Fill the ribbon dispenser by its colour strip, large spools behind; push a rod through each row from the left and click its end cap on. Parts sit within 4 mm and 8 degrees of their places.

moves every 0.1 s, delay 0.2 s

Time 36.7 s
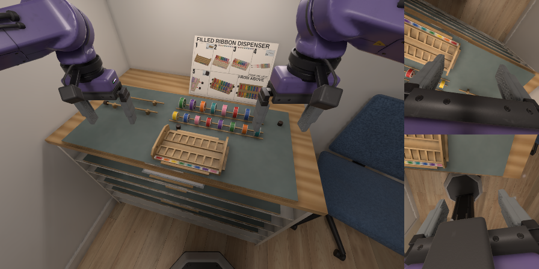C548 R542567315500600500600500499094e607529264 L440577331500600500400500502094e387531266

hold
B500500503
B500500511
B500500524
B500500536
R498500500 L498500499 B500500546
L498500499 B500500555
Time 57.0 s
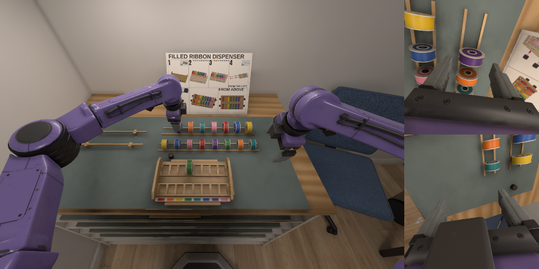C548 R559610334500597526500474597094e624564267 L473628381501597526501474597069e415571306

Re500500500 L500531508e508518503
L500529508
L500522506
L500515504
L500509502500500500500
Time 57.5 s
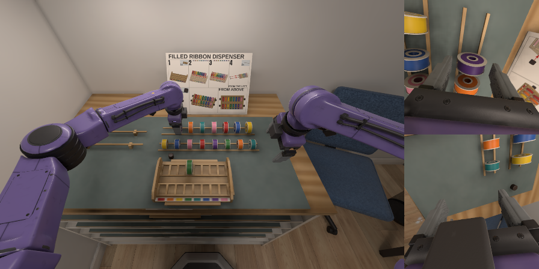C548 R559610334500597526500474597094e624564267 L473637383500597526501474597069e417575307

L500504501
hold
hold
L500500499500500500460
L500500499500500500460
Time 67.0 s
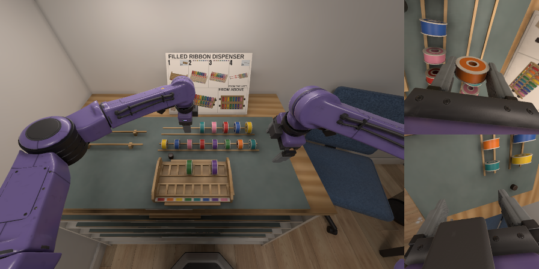C548 R559610334500597526500474597094e624564267 L483627373501596527501473596055e420570307

L481500426e454491476
L481501426e460492476
L481507430e463496476
L483516437e472501480
L488525456e481507487
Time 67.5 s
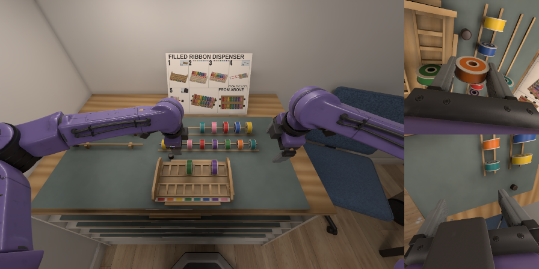C548 R559610334500597526500474597094e624564267 L476627344501596527501473596055e399566299

L494530475e491513495
L498528490
L500522497
hold
L500506499
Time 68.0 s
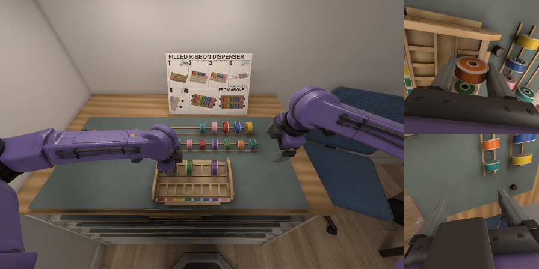C548 R559610334500597526500474597094e624564267 L472636330500597526501474597055e392569294

hold
hold
hold
L500501500500500500511
hold
hold
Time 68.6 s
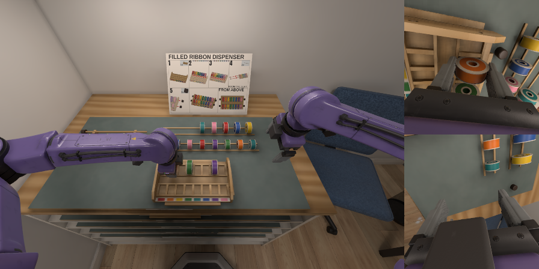C548 R559610334500597526500474597094e624564267 L472638330500597526501474597055e392570294

hold
R499503508500500500475 L499491498
R497509522 L498475494
R495515539 L487462493498500500500
R493520553e479504534 L470458496496500500500e476484475
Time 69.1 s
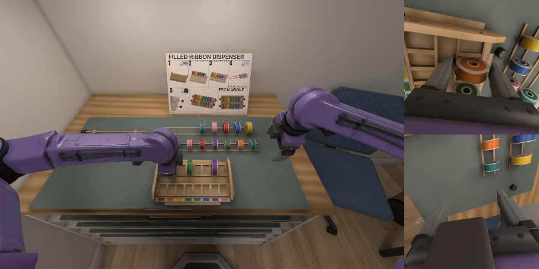C548 R559611335500597526500474597074e624564267 L472637330500597526501474597066e392570294

R492524561e474507539 L451463501493500500491e467492465
R491526565501501500500e470509540 L437473506491500500500e463500459
R491526566501501500500e466510540 L429480509489500500500e466505459
R492526566e462513540 L426485510489500500500
R493524561 L425486511489500500500
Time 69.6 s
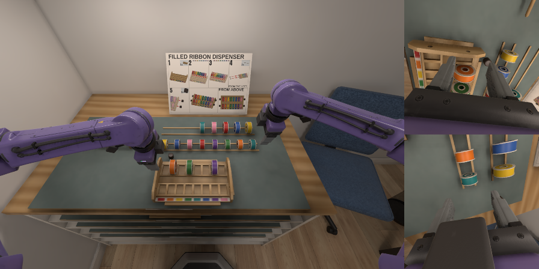C548 R556619357500597525501475597069e615565281 L456623330501598519501481598057e382565284

R494520552 L425487511489500501500
R495514537 L431488510490500501500
R497508521 L441490508491500501500
L458492505
L475495502496500501500
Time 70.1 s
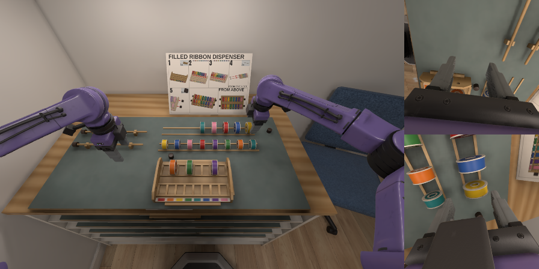C548 R554628379500597525501475597069e601569294 L427617335501600505501495600057e372567270

hold
L497500500499500500500
hold
hold
R500512504
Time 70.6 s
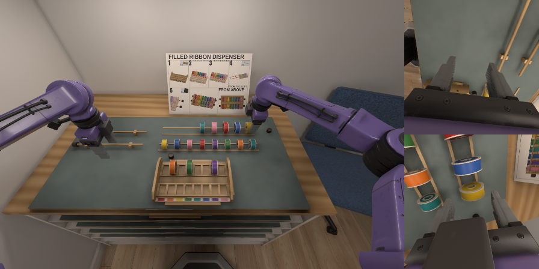C548 R554629380500597526501474597069e599570296 L419616336500600500501500600057e371567267

R500524507
R501531509
R500529508e493514505
R501522506e495513504
R500516504
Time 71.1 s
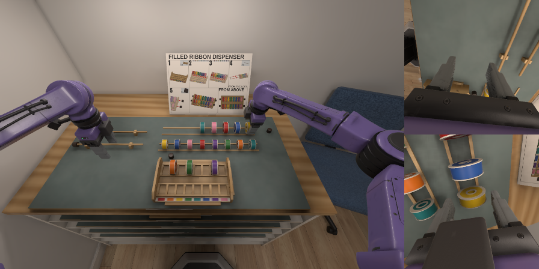C548 R554636382500597526501474597069e598572297 L419616336500600500501500600057e371567267

hold
hold
hold
hold
R500500499500501500460
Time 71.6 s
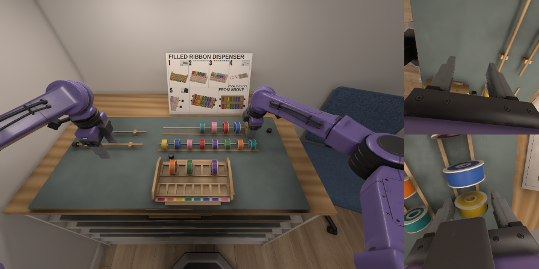C548 R554641384500597526501474597069e596575298 L419616336500600500501500600057e371567267

R500500500500501500460
R500500500500500500460
R500500500500500500490
R500491500500500500490
R500477500500500500490
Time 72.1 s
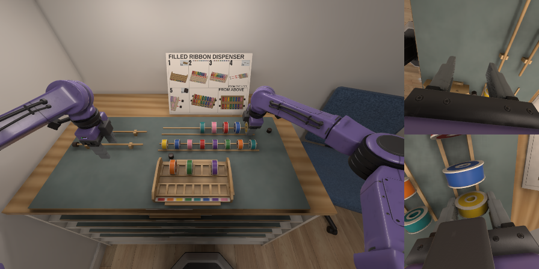C548 R554641384500597526501474597055e596575298 L419616336500600500501500600057e371567267

R500465500
R500461499e503486497
R500468499
R500480500
hold
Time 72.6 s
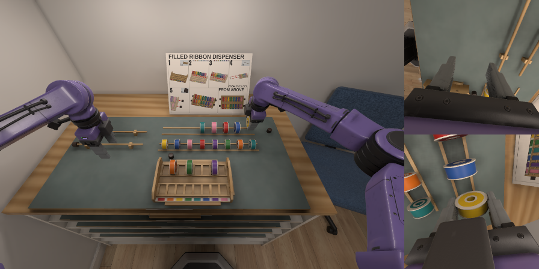C548 R554630384500597526501474597055e597571297 L419616336500600500501500600057e371567267

hold
hold
hold
R491486493
R481471486
R468460477
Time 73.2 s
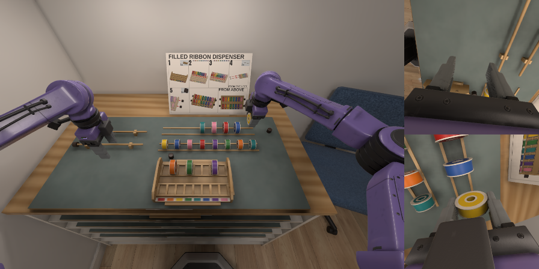C548 R554627384500597526501474597055e597570297 L419616336500600500501500600057e371567267

R458459469e496476498
R448470462e493481500
R442484457e489483502
R438494454e484486505
R436499452e479486507
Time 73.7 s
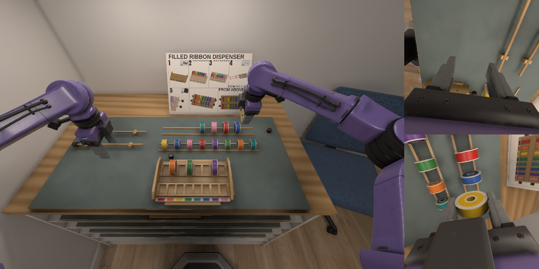C548 R541614375500596527502473596055e596562297 L419616336500600500501500600057e371567267

R436500452e475487508
R436500452e470486509
R436500452e465485509
R436500452e461484508
R436501452e456487508 L500500500
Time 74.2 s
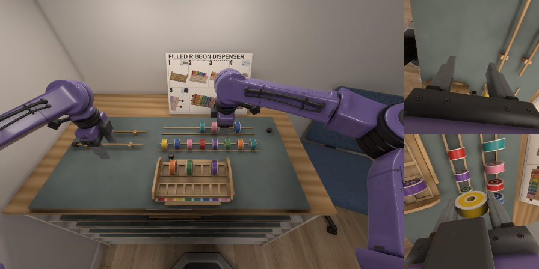C548 R515612356501597526502474596055e587556299 L419616336500600500501500600057e371567267

R437502453
R440509455
R446519460e454500505
R463539472e466514507
R481557485e480526509
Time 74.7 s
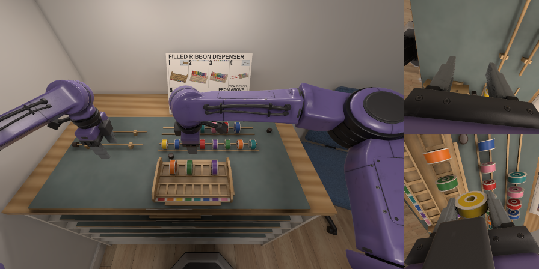C548 R489613337501597526501474597055e569550303 L419616336500600500501500600057e371567267

R494559495e490530509
R500550499
R500536499
R500524499
R500514499
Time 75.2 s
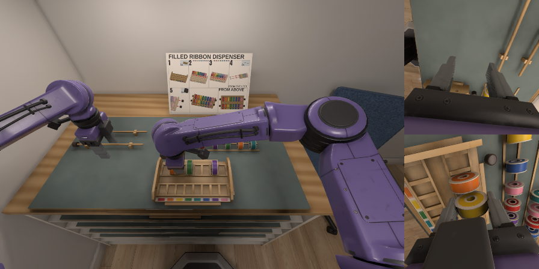C548 R479632330501597526502474597055e559558306 L419616336500600500501500600057e371567267

hold
hold
hold
R501501500500500500511
hold
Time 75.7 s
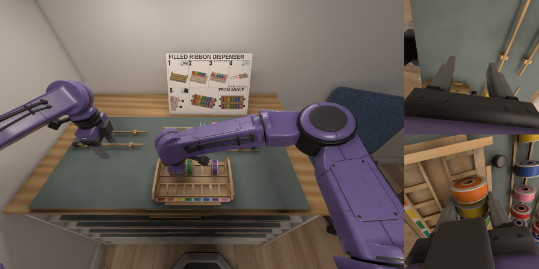C548 R479638330500597526501474597055e559561306 L419616336500600500501500600057e371567267

hold
hold
R500496500
R500482497
R500466496e505483496
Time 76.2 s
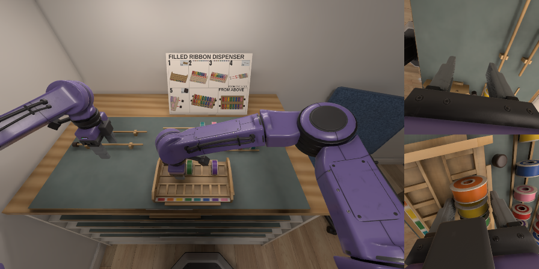C548 R479639330500597526501474597066e559562306 L419616336500600500501500600057e371567267

R504453504e509478494
R510450517500500500503e512480494
R516461537e514491497
R521478553e513504501
R525492564e509514504
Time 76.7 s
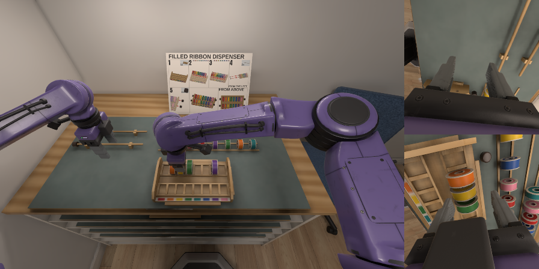C548 R481623333500597526502474597069e562555305 L419616336500600500501500600057e371567267

R527499569e507517504
R527500571e501518504
R527501571e496519504
R527504570e488520505
R525509566e482522505
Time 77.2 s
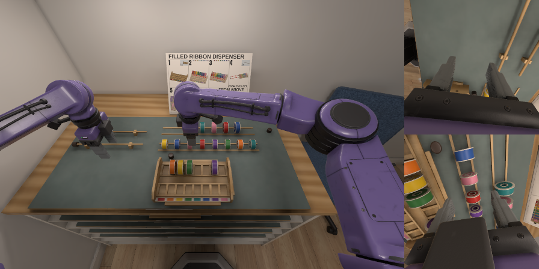C548 R491620359500597525501475597069e565559306 L419616336500600500501500600057e371567267

R519519551
R512526532
R506522516
R502513506
hold
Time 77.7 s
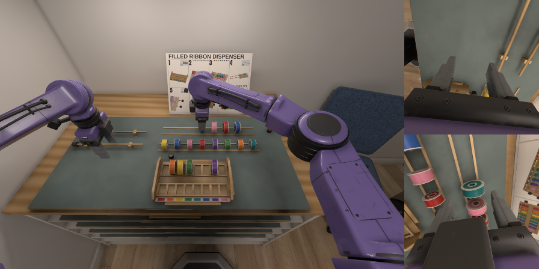C548 R500626380500597525501475597069e560567307 L419616336500600500501500600057e371567267

hold
hold
hold
R500513503
R500525507
R500531508
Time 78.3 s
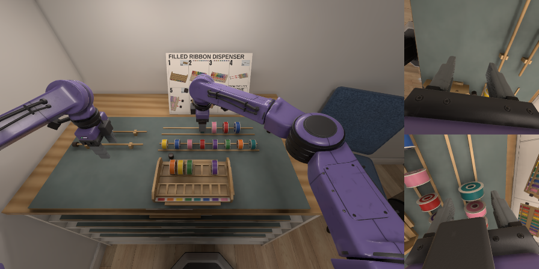C548 R500628381500597526501474597069e559569307 L419616336500600500501500600057e371567267

R500529508
R500522506
R500515504
hold
R501504501
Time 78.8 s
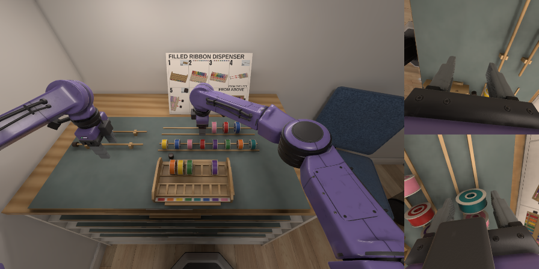C548 R500638384500597526502474597069e556574307 L419616336500600500501500600057e371567267

hold
hold
R500500500
R500500500500500500460
R500500500500500500460
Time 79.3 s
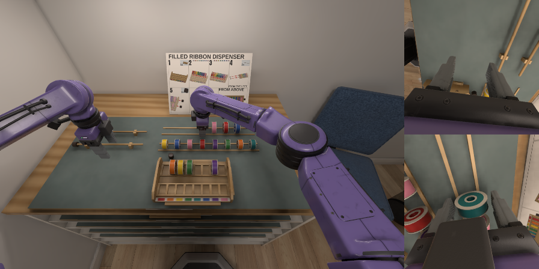C548 R500641384500597526502474597069e555575308 L419616336500600500501500600057e371567267

R500500500500500500460
R500499500500500500490
R500491500500500500490e501499501
R500476500500500500490e503493500
R500465500
R500461499
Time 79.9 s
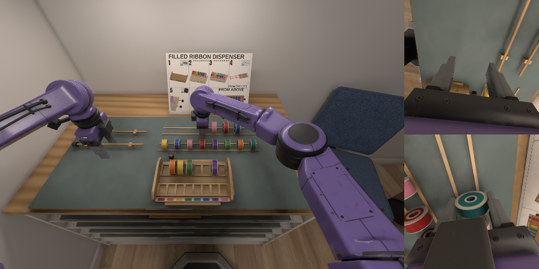C548 R500640384500597526501474597055e555575308 L419616336500600500501500600057e371567267

R500469499
R500480500
hold
R500497500
hold
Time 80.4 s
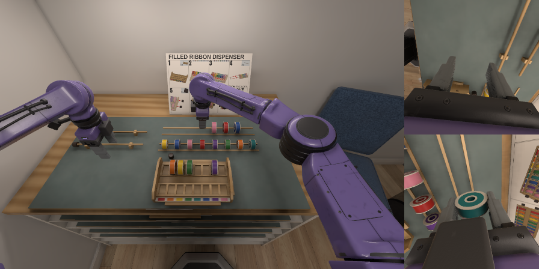C548 R500628384500597526502474597055e556570308 L419616336500600500501500600057e371567267

hold
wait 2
R499500484
R497500466e529491499
R496499447e538486498
R496498435e538484496
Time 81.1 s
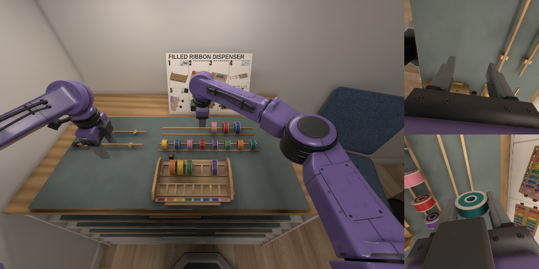C548 R500627384500597526502474597055e557569307 L419616336500600500501500600057e371567267

R495499428e534482494
R495499426e528481493
R494500425e521481493
R495501426e516481493
R495508430e509486495
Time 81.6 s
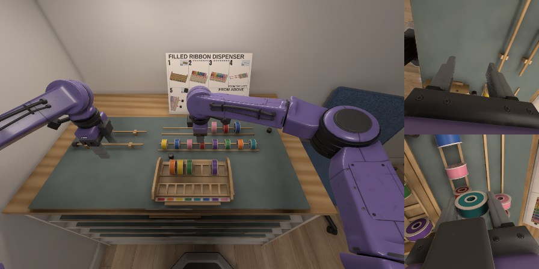C548 R497626359500596527501473596055e571563306 L419616336500600500501500600057e371567267

R496515437e505492497
R497524456e498503501
R498529476e497510503
R499527491e496514504
R500521497
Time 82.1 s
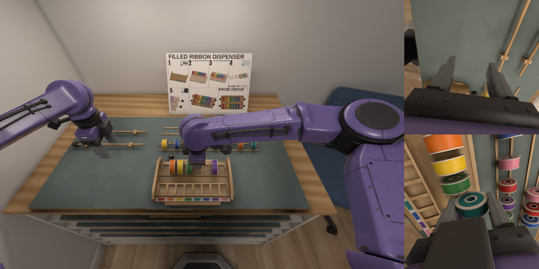C548 R495630333500596526502474596055e576558304 L419616336500600500501500600057e371567267

R500512499
R500506499
R500502499
hold
hold
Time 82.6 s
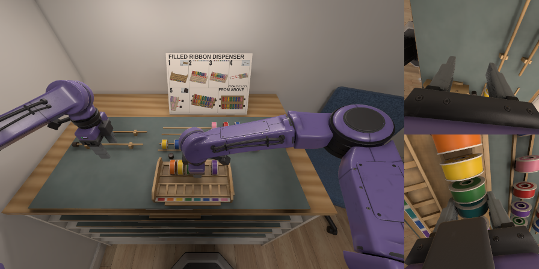C548 R495638330500597526501474597055e575562305 L419616336500600500501500600057e371567267

R500500500500500500511
hold
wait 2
R500497499
R501482497
R502465497
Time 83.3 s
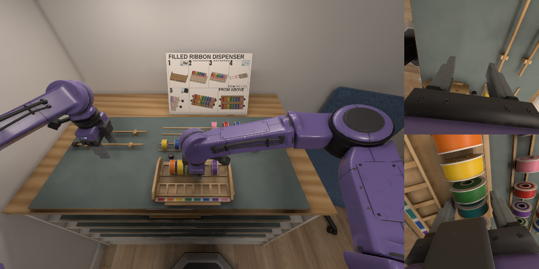C548 R495638330500597526502474597066e575562305 L419616336500600500501500600057e371567267

R507456513e509480493
R514458533500500499503e512489494
R520472555e510502498
R524486570e507511501
R526495577e501517504
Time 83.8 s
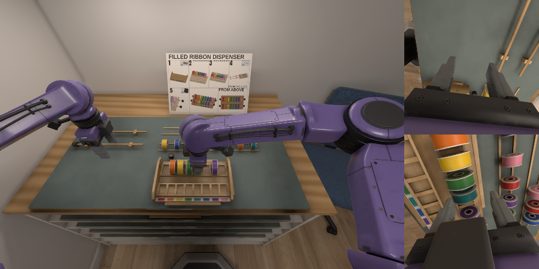C548 R497626333500597526501474597069e577556303 L419616336500600500501500600057e371567267

R527499579e496518505
R528501579e490519506
R527504576e482520508
R522512561e481521508
R515520544
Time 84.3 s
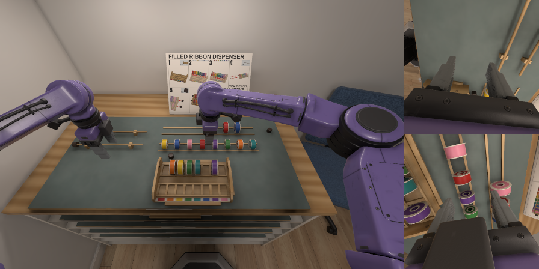C548 R507622363501597525501475597069e577562304 L419616336500600500501500600057e371567267

R508518525
hold
R501504503
hold
hold
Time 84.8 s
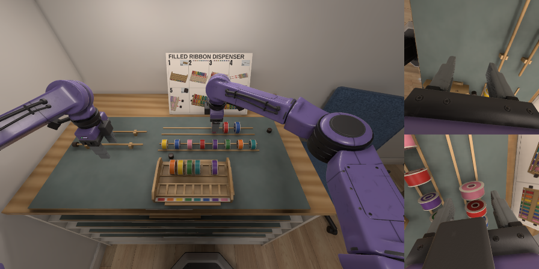C548 R514628381501597525501475597069e571568306 L419616336500600500501500600057e371567267

hold
R500513504500500501500
R500524507
R500531508
R500529508
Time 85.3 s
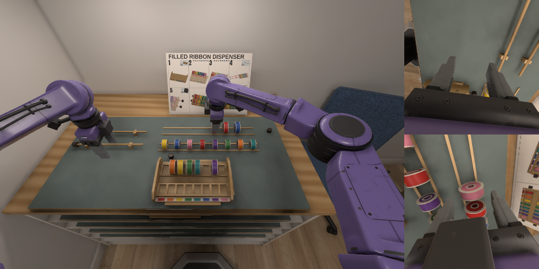C548 R514629381501597526501474597069e571569306 L419616336500600500501500600057e371567267

R500522506
R500516504
hold
R500504501
hold
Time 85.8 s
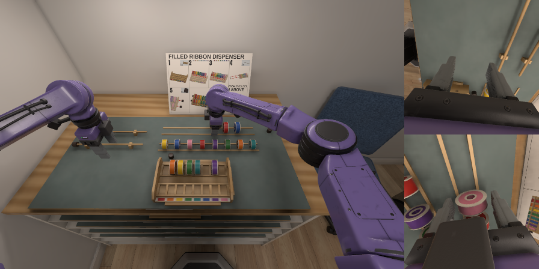C548 R514639384500597526502474597069e568574307 L419616336500600500501500600057e371567267

R500501500
R500500500500500500460
R500500500500500500460
R500500500500500500460
R500500500500500500490
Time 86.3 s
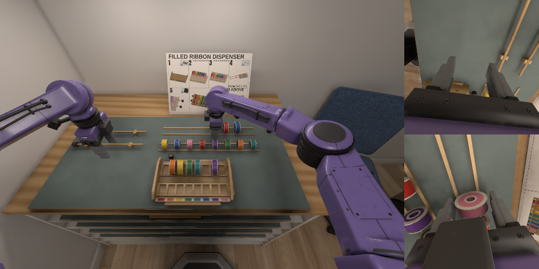C548 R514641384500597526501474597055e568575307 L419616336500600500501500600057e371567267

R500497500500500500490
R501484500500500500490e502495500
R501470500e504490499
R501462499
R500463499
R500474499
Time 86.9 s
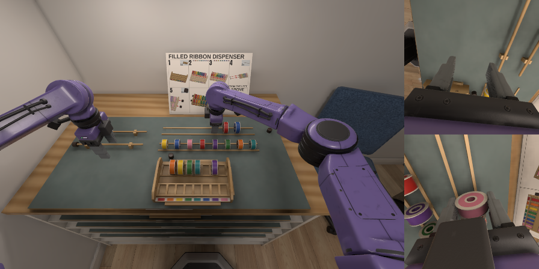C548 R514635384500597526501474597055e568573307 L419616336500600500501500600057e371567267

R499486500
hold
hold
R500499500
hold
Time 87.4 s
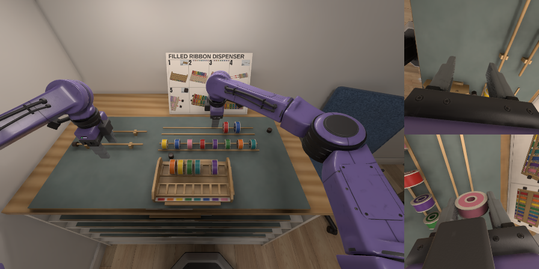C548 R514627384500597526501474597055e569569307 L419615336500600500501500600057e371567267

hold
R502493485
R504488468e529487494
R506486449e543484489
R508490436e546484486
R508494429e545484483
R509498426e540485482
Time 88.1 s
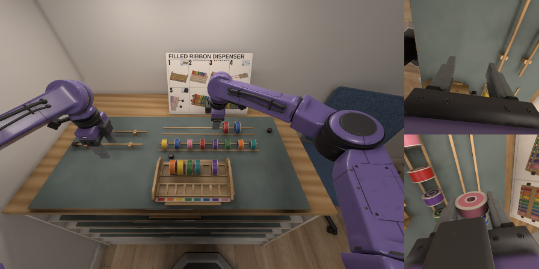C548 R514624376500596527501473596055e576565305 L419616336501600500501500600057e371567267

R509501425e536485481
R509504425e531489482
R507516431e525496486
R506529440e518504491
R503537457e510510497
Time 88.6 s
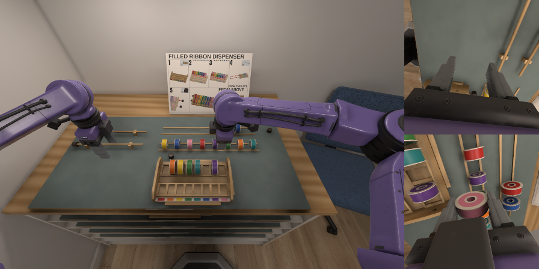C548 R517623347500596527501473596055e593559298 L419616336501600500501500600057e371567267

R502537473e504514501
R500529487e499512503
R500521494e498511503
R500512497
hold
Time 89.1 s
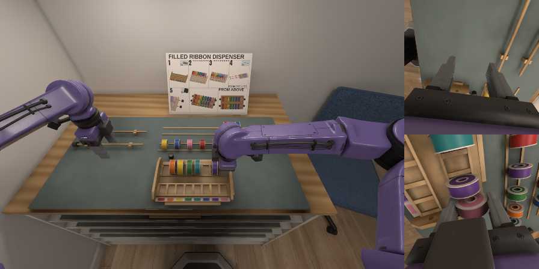C548 R518634331500597526501474597055e597563296 L419616336500600500501500600057e371567267

hold
hold
hold
R500500500500500500511
hold
hold
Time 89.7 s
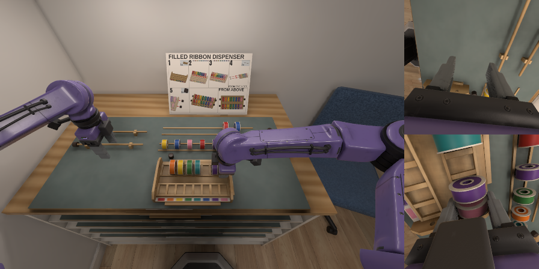C548 R518638330500597526501474597055e597564296 L419616336500600500501500600057e371567267

hold
R500491499
R500475496
R503459500e505479492
R508449509e508478489
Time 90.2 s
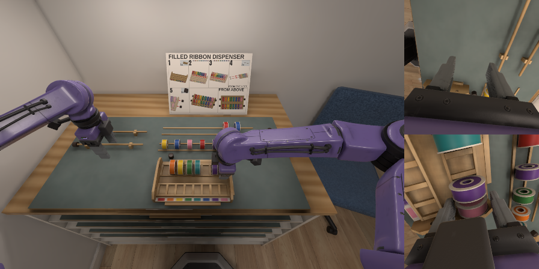C548 R518637330500597526501474597066e597564296 L419616336500600500501500600057e371567267

R514455526500500500503e507486491
R521471545e506497495
R525486560e503507500
R528496568e499512504
R529499570e494512507
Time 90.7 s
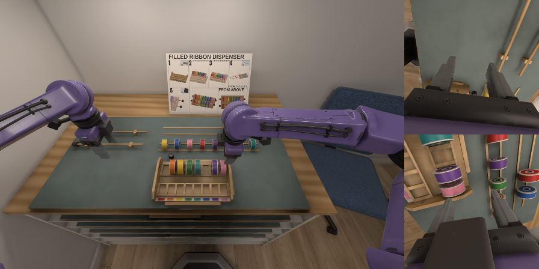C548 R522621336500597526501474597069e600557293 L419616336500600500501500600057e371567267

R529500570e489512510
R529502570e485513512
R528506569e481515514
R524514559e481518514
R517524542
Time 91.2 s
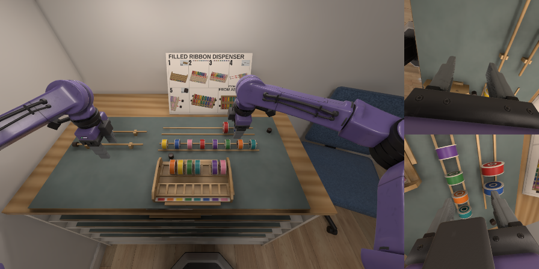C548 R535620367500597525501475597069e597562296 L419616336500600500501500600057e371567267

R510525524
R505518510
hold
hold
hold
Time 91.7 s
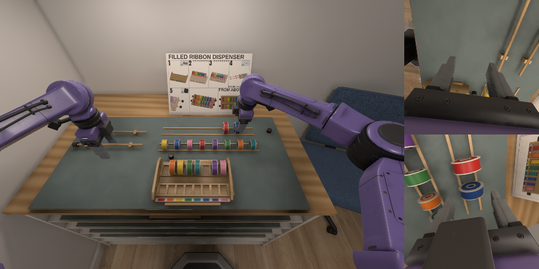C548 R541628380500597525501475597069e592569300 L419616336500600500501500600057e371567267

hold
R499513504
R499525507
R500531509
R500529508
